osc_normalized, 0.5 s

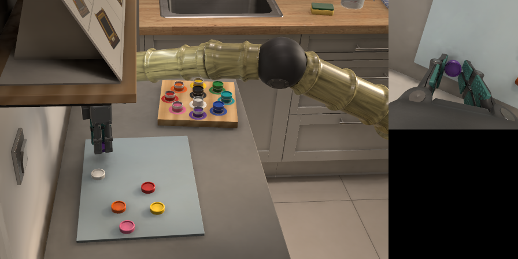R 899 -547 924, 1 -1 -100, 2 100 -1, 36. Camera 1083 715 1833, -28 -78 -56, -95 32 3

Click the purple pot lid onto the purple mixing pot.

[-0.609, -0.203, 0.158, -0.014, -0.105, -0.119, 0.53]
